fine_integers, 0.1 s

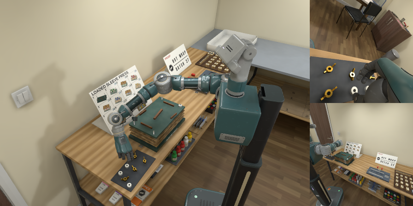R 521 137 71, -1 0 -100, -65 76 0, 28, tips 15 25 124, 24 68 125, 6 68 126, -9 40 66, -21 39 60. Base. Camera 176 882 1062, 20 -76 -61, -97 -25 0
52050,13657,7113,10870,-29347,1,2784,1480,2533,12434,2367,6795,12523,646,6839,12568,-948,4017,6594,-2139,3915,5974,0,0,0

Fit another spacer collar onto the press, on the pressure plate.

52677,15117,5134,10780,-29512,31,2746,1493,2473,12436,2400,6744,12522,644,6832,12571,-948,4021,6575,-2140,3945,5966,0,3,-1
